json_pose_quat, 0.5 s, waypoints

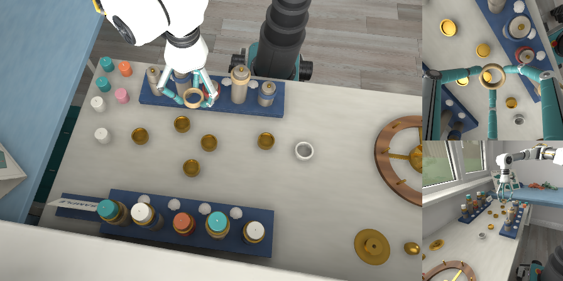R 449 -239 155, 1 1 -100, -48 88 0, 46, tips 0 -29 199, 25 15 199, -25 15 199. Base. Camera 812 -128 779, -38 -8 -92, -14 99 -3
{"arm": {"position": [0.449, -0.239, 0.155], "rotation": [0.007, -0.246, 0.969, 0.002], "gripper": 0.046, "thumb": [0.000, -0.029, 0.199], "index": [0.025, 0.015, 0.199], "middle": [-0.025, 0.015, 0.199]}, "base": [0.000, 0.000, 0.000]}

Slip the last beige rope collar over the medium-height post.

{"arm": {"position": [0.370, -0.350, 0.168], "rotation": [0.001, -0.235, 0.972, 0.000], "gripper": 0.031, "thumb": [0.000, -0.019, 0.196], "index": [0.010, 0.006, 0.195], "middle": [-0.010, 0.006, 0.195]}}
